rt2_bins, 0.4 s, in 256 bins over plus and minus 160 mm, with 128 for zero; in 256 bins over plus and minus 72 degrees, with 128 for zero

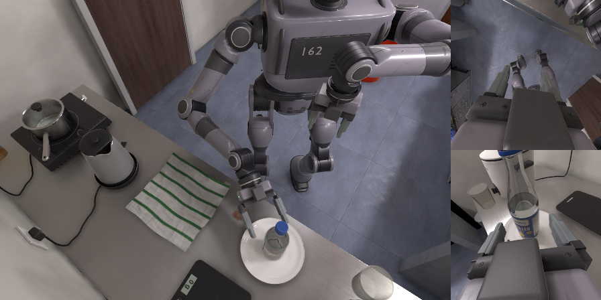R 576 -207 113, 87 31 -38, 35 -94 2, 94. L 384 -49 311, -1 0 -100, -46 -89 0, 65. Camera 814 -308 877, -55 -1 -83, 4 100 -4

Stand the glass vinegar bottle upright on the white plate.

0 99 117 136 128 128 128 1 128 128 128 128 128 128 80
